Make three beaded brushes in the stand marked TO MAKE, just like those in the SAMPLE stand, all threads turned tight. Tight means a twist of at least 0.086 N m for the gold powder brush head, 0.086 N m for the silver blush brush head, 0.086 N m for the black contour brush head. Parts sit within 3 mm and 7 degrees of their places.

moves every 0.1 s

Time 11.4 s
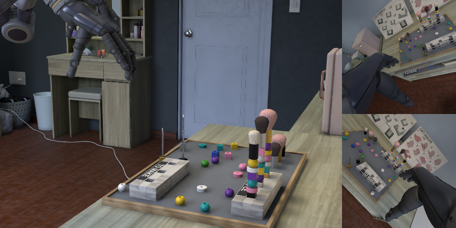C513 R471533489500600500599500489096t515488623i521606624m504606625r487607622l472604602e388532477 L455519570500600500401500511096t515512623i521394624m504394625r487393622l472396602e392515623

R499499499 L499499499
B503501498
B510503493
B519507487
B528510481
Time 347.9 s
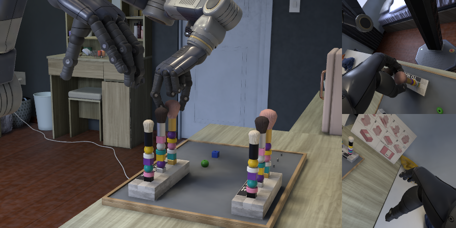C513 R480525427500600500592500461096t515488623i521606624m504606625r487607622l472604602e425538460 L506556518500600500593500537026t516474624i524434625m507433626r490457556l478458551e500501593

hold
L499499501
hold
L499499500500499500500t500491498i499505499m500505498
L499499500500497500500t500498500i500501500m500501500
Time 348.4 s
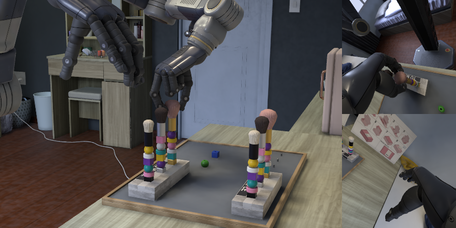C513 R479525427500600500592500461096t515488623i521606624m504606625r487607622l472604602e425538460 L506555518500600500594500533026t516474624i524434625m507433625r490457556l478458551e501500592

L498500500500492500500t500501500i500499500m500499500
L498500501500482500500t500502500i500498500m500498500
L499499501500470500500t500503500i500496500m500496500e485507524
L499499501500457499500t500505500i500495500m500494500r500500501l500500501
L499500501500448499500t500505500i500495500r500502504l501502503e468514538
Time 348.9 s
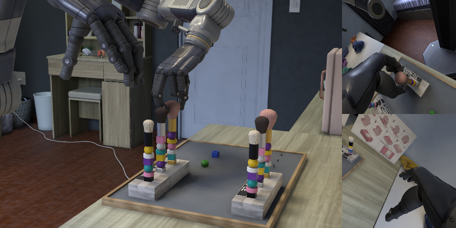C513 R479525427500600500592500461096t515488623i521606624m504606625r487607622l472604602e424538461 L506556519500600500571499571034t515478625i524429625m507429626r490457556l478458551e493504603

L499500500500445500500t500503500r500501503l501503504
L499499500500446500500r500502506l500501503
L498499500500448500500r500501505l501502503
L498499499499450500500r500500504l500500504
L499500499500451500500r500500502
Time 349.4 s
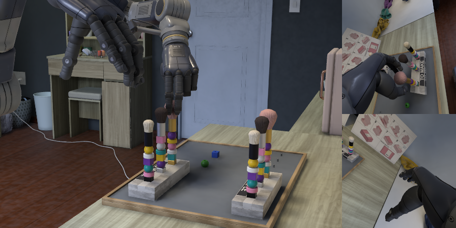C513 R479525427500600500592500461096t515488623i521606624m504606625r487607622l472604602e424538461 L506556519500600500479500598040t515481625i524426625m507426626r490460563l479461557e475513616

L499500499500450500500r500500502l500499503
L500499500500448499500r500500502
L500499500501445499500r500500502
L500499500501445500500
L500500501501446500500
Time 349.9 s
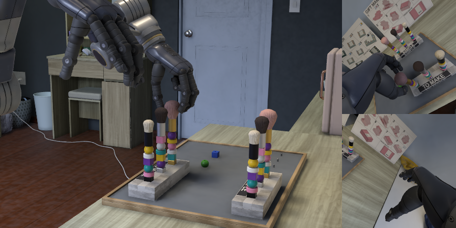C513 R479525427500600500592500461096t515488623i521606624m504606625r487607622l472604602e424538461 L506555518500600499407500538040t515481625i524426625m507426626r490460566l479461560e462533599

L499502502501455500500
L497502502501468500500
L498501502502482500500
hold
hold
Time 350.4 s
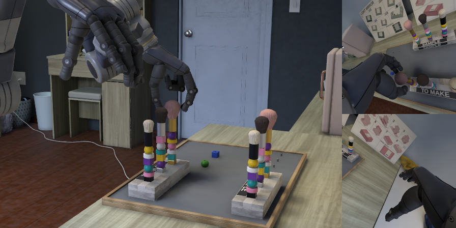C513 R479525427500600500592500461096t515488623i521606624m504606625r487607622l472604602e424538461 L506555518500600500401500487040t515481625i524426625m507426626r490460566l479461560e462539583

L499500501500500500500
Lt500499500i499501500m500502500
Lt500494500i499506500m500506500
hold
Lt500495500i500505500m500506500
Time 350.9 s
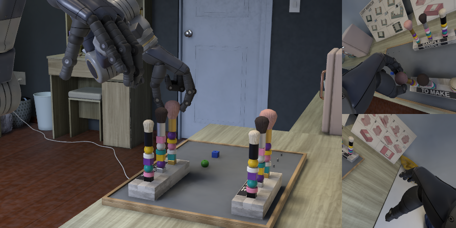C513 R479525427500600500592500461096t515488623i521606624m504606625r487607622l472604602e424538461 L506555518500600500401500487032t515477625i523430626m507430626r490460566l479461560e462539583

Lt500495500i500505500m500506500
L499500501t500501500i500506500m500502499
Lt500497499i500502499m500503498
Lt500490498i500503499m500504498r500500498l500500498
L499500500t501483496i499504498m499506498r500500497
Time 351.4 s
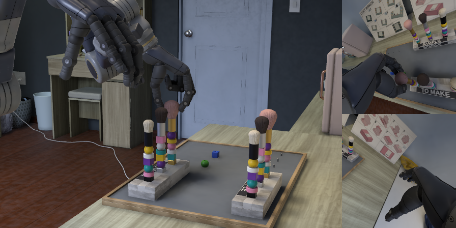C513 R479525427500600500592500461096t515488623i521606624m504606625r487607622l472604602e424538461 L506556519500600500401500487028t515476624i524433625m507433625r490460565l478460559e462539583

L499500500500507500500t501483496i499506498m499507498l501500497e501498508
L499499500500519500500i499507498r500500497
L500499501500533500500t501486497m500508498r500500497l501499498e503488537
L499499501500546500500r500500497l501500498e510476553
L499499502500553500500r500500497l500500498
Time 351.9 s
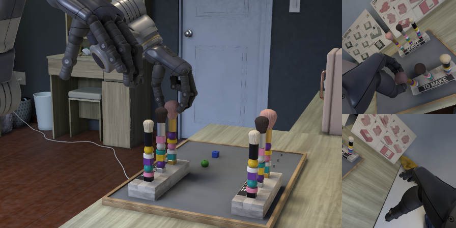C513 R479525427500600500592500461096t515488623i521606624m504606625r487607622l472604602e424538461 L506556518500600501406500533026t515475624i524433625m506434626r490460561l479460556e463533598

L498500502500554500500
L498500501500553501500r500499497l500500498
L499500500499550501500
L500499500499549501500l500499498
L500499500499548500500r499499498l500499498
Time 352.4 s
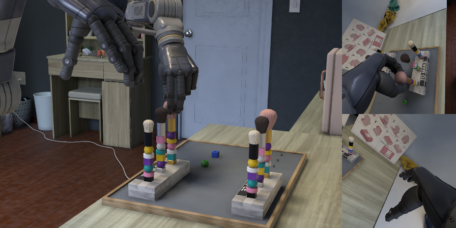C513 R479525427500600500592500461096t515488623i521606624m504606625r487607622l472604602e424538461 L506556519500600501483499598026t516474624i524433625m506434626r491459558l479460553e476510617

L501499499499548500500
L500499499500551500500
L499499499500555500500r500498499l500499499
L499499499499556501500
L499499499499555501500
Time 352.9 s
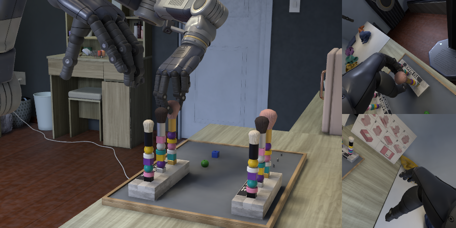C513 R480525427500600500592500461096t515488623i521606624m504606625r487607622l472604602e424538461 L507556519500600500572500569026t516474624i524433625m506434626r490457556l478458551e493502605

L498498499500546500500e527487461
L498498499500533500500
L498499500500518500500
hold
L499499501500501500500
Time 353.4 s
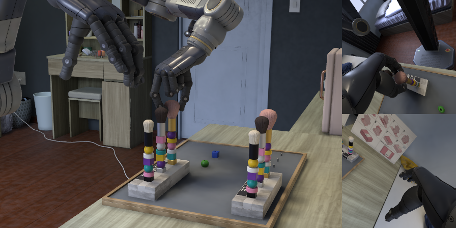C513 R479525427500600500592500461096t515488623i521606624m504606625r487607622l472604602e424538460 L506556519500600500594500533026t516474624i524433625m506434626r490457556l478458551e501498593

hold
hold
L499499500500498500500t500489498i499506499m500506498
L499499500500495499500t500496499i500502499m500502499
L498499500500488499500t500501500i500499500m500499500
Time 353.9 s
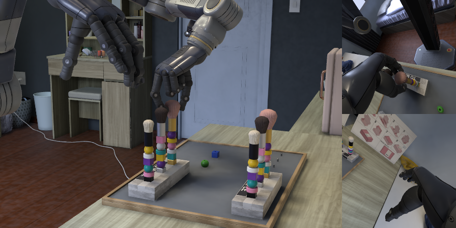C513 R479525427500600500592500461096t515488623i521606624m504606625r487607622l472604602e424538460 L506556519500600500592500538027t515475624i524433625m506433626r490457556l478458551e501498593

L498500500500478500500t500502500i500498500m500498500e490504518
L499500501500464500500t500503500i500497500m500497500
L499500501500451500500t500504500i500496500m500496500e472512539
L499499501499445500500t500505500i500495500m500494500r500501502l500501501
L499499501500445500500t500503500r500502506l501502505e468509535
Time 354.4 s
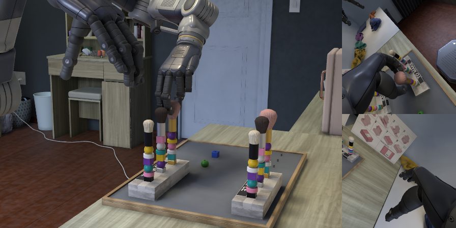C513 R479525427500600500592500461096t515488623i521606624m504606625r487607622l472604602e424538461 L507556519500600500536500593038t515480624i524427625m506427626r490457557l478459551e489503610

L498499500500448500500m500497499r500502504l500502504e466518523
L498500499500450500500r500502507l501502504e465527513
L499500499500451500500l501501504
L499499499500452500500r500501505l501500504
L499499500500451499500r500500502e473539479
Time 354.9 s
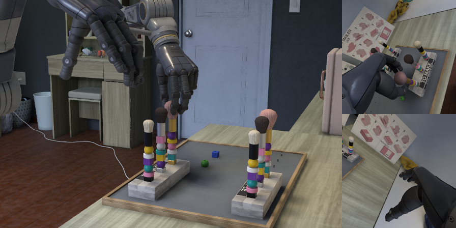C513 R479525427500600500592500461096t515488623i521606624m504606625r487607622l472604602e424538461 L506556519499600500447500585040t515481624i524426625m506425625r490460565l479461559e472516616

L500499500500447499500r500500501
L501499500501444499500l500500501
L500500500501444500500
L499501501501449500500e494526445
L498502502501460500500
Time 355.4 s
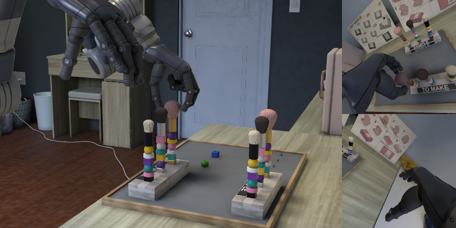C513 R479525427500600500592500461096t515488623i521606624m504606625r487607622l472604602e424538460 L507555518500600499400500504040t515481624i524426625m506425625r490460566l479461560e461537591

L498502502502473500500
hold
L498500501501497500500
hold
hold
Lt500495500i500505500m500505500
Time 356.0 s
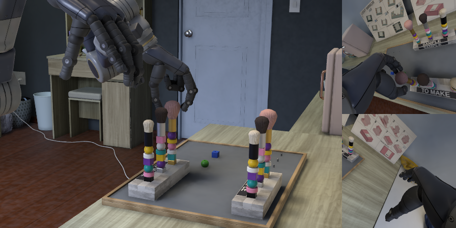C513 R479525427500600500592500461096t515488623i521606624m504606625r487607622l472604602e424538461 L506555519500600500401500487040t515481624i524426625m506425625r490460566l479461560e462539584

L499501500
Lt500495500i500505500
Lt500496500i500505500m500505500
Lt500496500i500505500
Lt500501500i499500500m500505500
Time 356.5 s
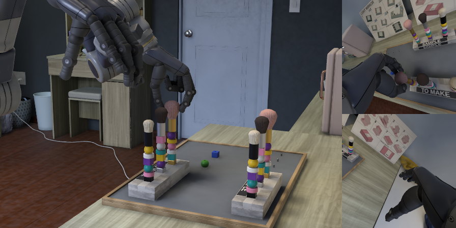C513 R479525427500600500592500461096t515488623i521606624m504606625r487607622l472604602e424538461 L506556519500600500401500487029t515476625i524433626m506432625r490460566l479461560e462539584

Lt500496499i499501499m500500499
Lt501490498i499504499m500502499r500500498l500500498
Lt501484496i499507498m500504498r500500497l501500497
Lm500506498
L499499501500505500500i499508498m500507498r500500497l501499497
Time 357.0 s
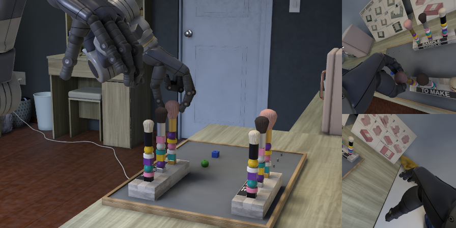C513 R479525427500600500592500461096t515488623i521606624m504606625r487607622l472604602e424538461 L506556518500600500401500487026t515474624i524433625m506432625r490460563l479461557e462539584

L499499501500516500500r500500497e497497516
L500499501500530500500l500500498
L500499501500543500500r500500497l500500498e502483545
L499499501500550500500
L498499501500552501500r500499497l500499498
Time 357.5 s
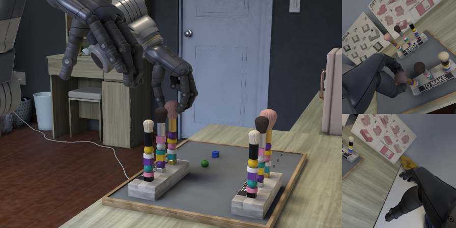C513 R479525427500600500592500461096t515488623i521606624m504606625r487607622l472604602e424538461 L506556518500600501407500538026t515474624i524433625m506433625r490460560l479460554e463532602

L498500501499553501500
L499500500499552501500
L500499500500551501500r499499499l500499498
L500499500500550500500
L501499500499549500500
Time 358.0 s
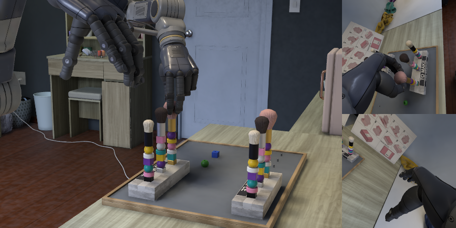C513 R479525427500600500592500461096t515488623i521606624m504606625r487607622l472604602e424538461 L506556519500600502488499599026t515474624i524433625m506433625r490459557l478459551e478509617

L500498499499550501500r500499499
L499498499499554501500
L499498499499556500500
L499498499499556500500
L498498498500548500500e529485460
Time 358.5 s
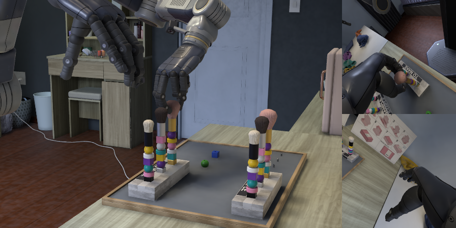C513 R480525427500600500592500461096t515488623i521606624m504606625r487607622l472604602e424538461 L507556519500600500577500564026t515474624i524433625m506433625r490458556l478458551e495502601

L498499499500536500500
L498499500500521500500
L498499501500508500500
L499499501
hold
